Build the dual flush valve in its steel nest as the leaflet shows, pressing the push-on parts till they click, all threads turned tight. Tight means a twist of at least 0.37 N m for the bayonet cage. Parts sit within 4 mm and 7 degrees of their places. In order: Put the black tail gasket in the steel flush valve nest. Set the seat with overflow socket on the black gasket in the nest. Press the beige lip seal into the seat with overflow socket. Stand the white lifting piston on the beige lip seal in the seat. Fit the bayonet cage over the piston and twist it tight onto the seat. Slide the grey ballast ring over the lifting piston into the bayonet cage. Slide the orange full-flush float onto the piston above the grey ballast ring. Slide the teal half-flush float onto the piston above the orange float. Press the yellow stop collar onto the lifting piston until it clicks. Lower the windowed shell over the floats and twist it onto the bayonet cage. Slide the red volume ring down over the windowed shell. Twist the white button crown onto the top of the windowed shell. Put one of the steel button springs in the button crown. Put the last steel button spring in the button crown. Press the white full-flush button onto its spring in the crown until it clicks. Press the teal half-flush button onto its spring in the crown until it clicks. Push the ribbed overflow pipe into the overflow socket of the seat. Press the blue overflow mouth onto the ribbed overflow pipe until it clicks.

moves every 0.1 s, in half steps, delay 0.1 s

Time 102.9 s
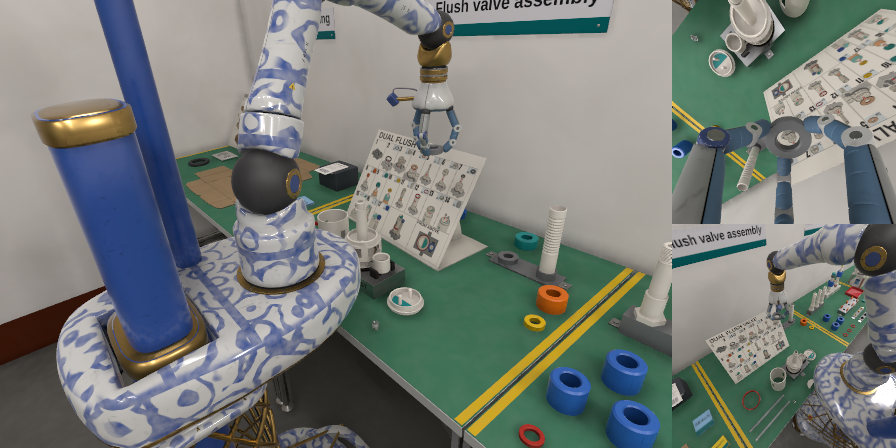C527 R550572485499600500553501585046t500475646i528517646m470517646e489484442

hold
hold
hold
hold
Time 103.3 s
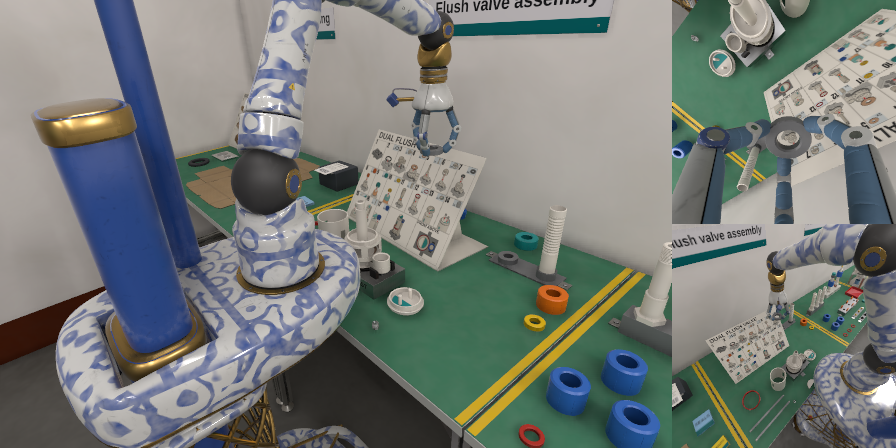C527 R550572485499600500553501585046t500475646i528517646m470517646e488484441

hold
R486498493
R469500487500498500500
R447506477500496500500
R426514469500494500500
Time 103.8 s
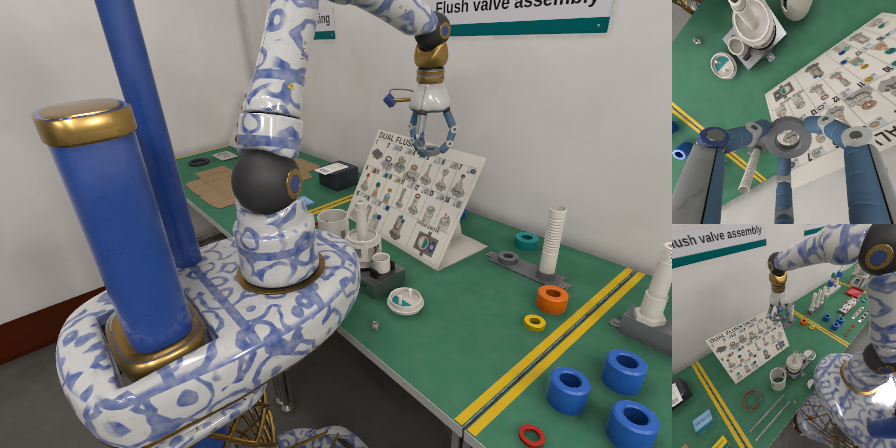C527 R547572484499600500552501585046t500475646i528517646m470517646e486483439

R406524459500492500500
R393532455499490502500t500518492i471485486m528486487
R387540454499488502500
R390542456499488502500
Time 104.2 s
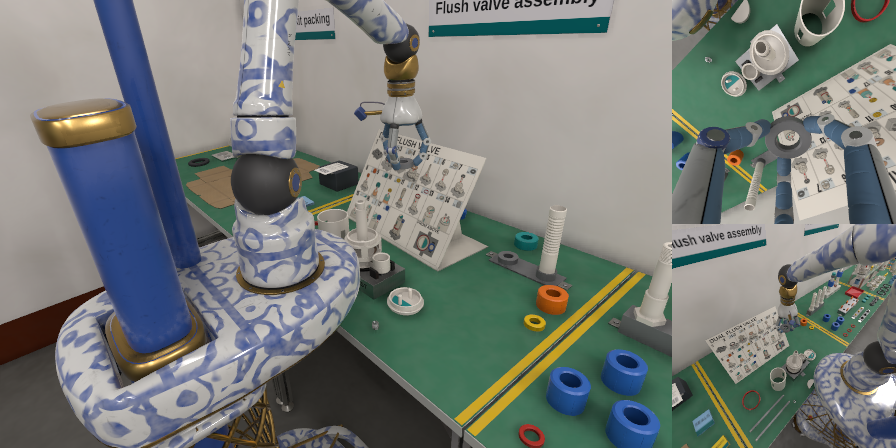C527 R528578476499600500547501588046t500475646i528517646m470517646e478477427

R409540463499492502500
R432538471
R459532484
R479524492
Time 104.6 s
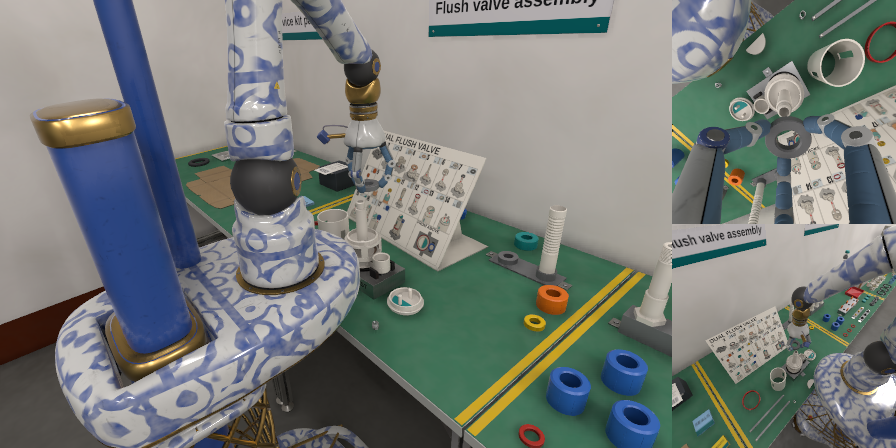C527 R509587468499600500542501591046t500475646i528517646m470517646e473474417

R493516497
R498508499
R500502500
hold
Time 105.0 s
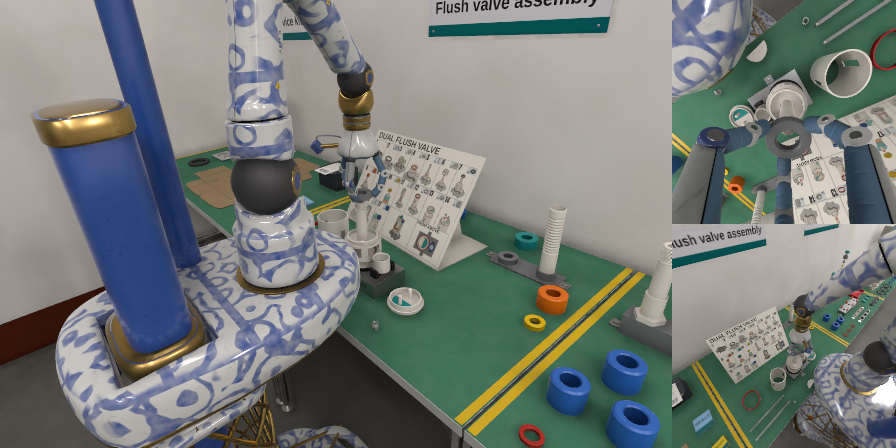C527 R506591467498600499542501591046t500475646i528517646m470517646e473474418

hold
R500510500500500504500
R500520500501500507500
R502528501
R501532498
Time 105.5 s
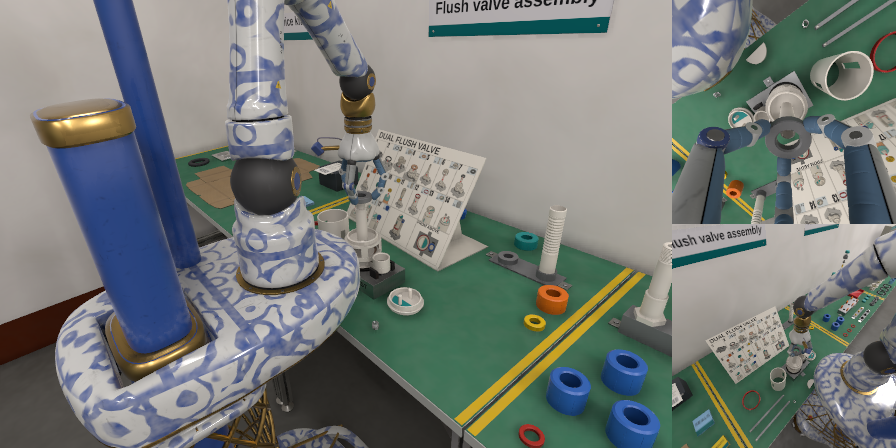C527 R506593468495600500542502591046t500475646i528517646m470517646e474475421

R499528497
R500518500
R500508500500500500500
hold
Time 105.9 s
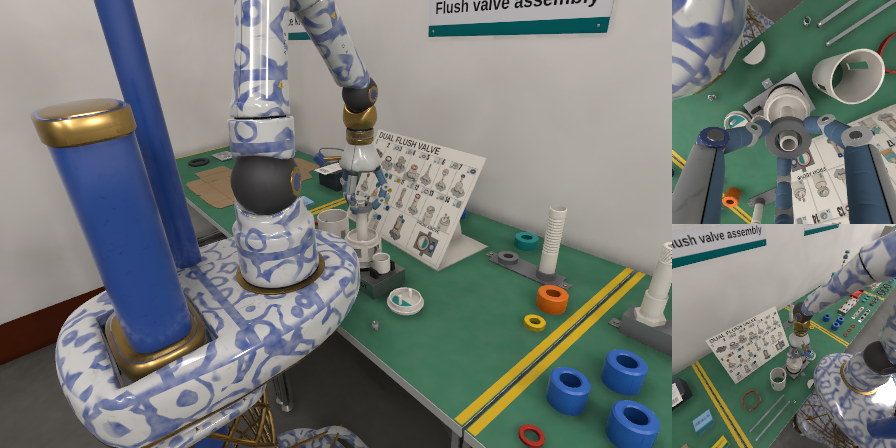C527 R506598467495600500542502591046t500475646i528517646m470517646e475476425

hold
hold
R500508500
R500518500
R500528500
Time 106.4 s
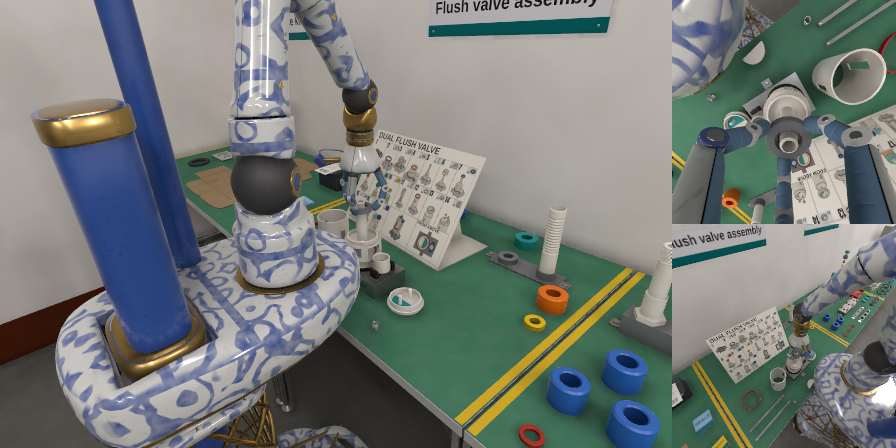C527 R506599467495600500542502591046t500475646i528517646m470517646e475476426

R501536498
R501546498i471486486m529487487
R501548498
R500542500
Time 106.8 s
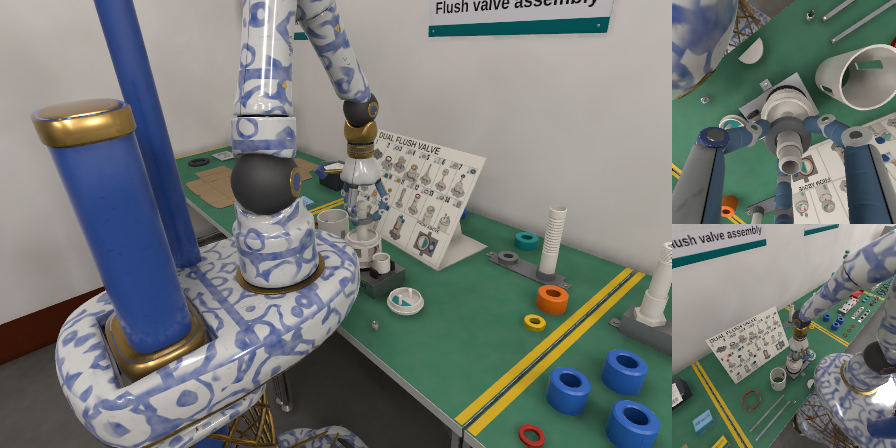C527 R506607467495600500542503591046t500475646i528517646m470518646e478478433

R500530500
R500520500e503510521
R500512500
R500506500
